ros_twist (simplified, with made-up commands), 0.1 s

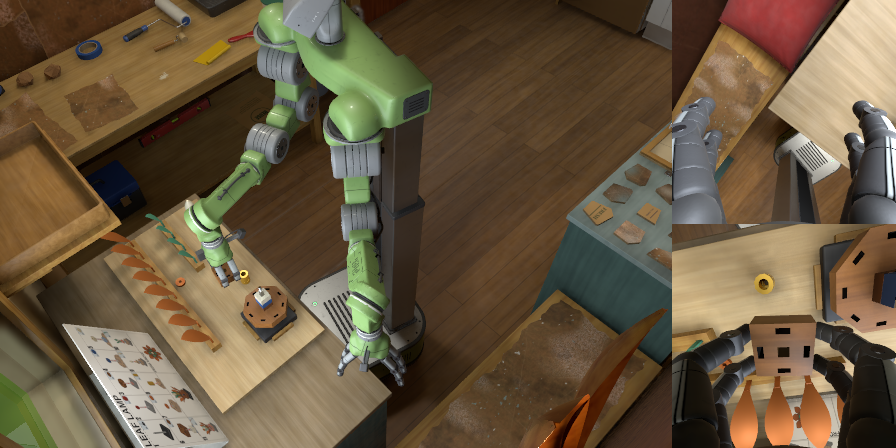R 447 65 156, 0 0 -100, -10 100 0, 52, tips 18 -35 146, 18 34 146, -18 34 146, -18 -34 146. L 236 535 189, 8 18 -98, 77 -64 -5, 126, tips 18 74 147, 18 -74 147, -18 -74 147, -18 74 147. Base. Camera 502 1039 1540, -23 -56 -80, -88 46 -6

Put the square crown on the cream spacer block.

right_twist: {linear: {x: -0.074, y: 0.140, z: 0.140}, angular: {x: -0.02, y: 0.03, z: 0.19}}
right_gripper: {position: 0.037}
right_thumb: {thumb_x: 0.000, thumb_y: 0.000, thumb_z: 0.000}
right_index: {index_x: 0.000, index_y: 0.000, index_z: 0.000}
right_middle: {middle_x: 0.000, middle_y: 0.000, middle_z: 0.000}
right_ring: {ring_x: 0.000, ring_y: 0.000, ring_z: 0.000}
left_twist: {linear: {x: 0.000, y: 0.000, z: 0.000}, angular: {x: 0.00, y: 0.00, z: 0.00}}
left_gripper: {position: 0.126}
left_thumb: {thumb_x: 0.000, thumb_y: 0.000, thumb_z: 0.000}
left_index: {index_x: 0.000, index_y: 0.000, index_z: 0.000}
left_middle: {middle_x: 0.000, middle_y: 0.000, middle_z: 0.000}
left_ring: {ring_x: 0.000, ring_y: 0.000, ring_z: 0.000}
cmd_vel: {linear: {x: 0.000, y: 0.000}, angular: {z: 0.00}}
